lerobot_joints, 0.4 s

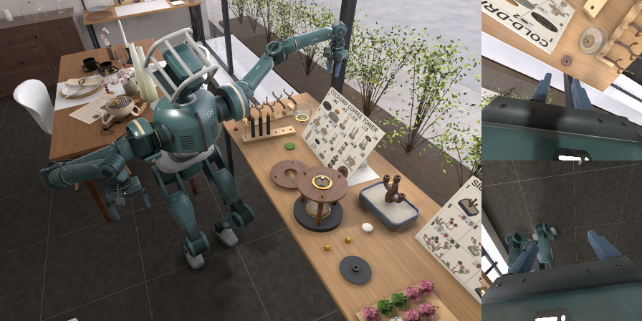R joints 103 94 -76 133 -72 110 48, 268 -370 216, 0 0 -100, -12 -99 0, 97. L joints 27 119 -35 47 -68 105 -144, 148 753 317, 0 -1 -100, -100 -3 0, 40. Torso joints 278. Base. Camera 1115 -431 1053, -64 40 -66, 58 81 -7
{"right_j1.pos": 102.6, "right_j2.pos": 94.5, "right_j3.pos": -76.1, "right_j4.pos": 132.7, "right_j5.pos": -72.3, "right_j6.pos": 109.7, "right_j7.pos": 48.2, "right_grip.pos": 88, "left_j1.pos": 27.2, "left_j2.pos": 118.9, "left_j3.pos": -34.8, "left_j4.pos": 46.9, "left_j5.pos": -68.0, "left_j6.pos": 104.6, "left_j7.pos": -143.7, "left_grip.pos": 36, "t1.pos": 277.5, "forward.pos": 0.0, "left.pos": 0.0, "turn_left.pos": 0.0}

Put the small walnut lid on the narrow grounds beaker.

{"right_j1.pos": 102.6, "right_j2.pos": 94.4, "right_j3.pos": -76.1, "right_j4.pos": 132.7, "right_j5.pos": -72.3, "right_j6.pos": 109.7, "right_j7.pos": 48.3, "right_grip.pos": 88, "left_j1.pos": 28.5, "left_j2.pos": 113.6, "left_j3.pos": -38.2, "left_j4.pos": 36.8, "left_j5.pos": -72.2, "left_j6.pos": 101.7, "left_j7.pos": -163.3, "left_grip.pos": 36, "t1.pos": 277.5, "forward.pos": 0.0, "left.pos": 0.0, "turn_left.pos": 0.0}
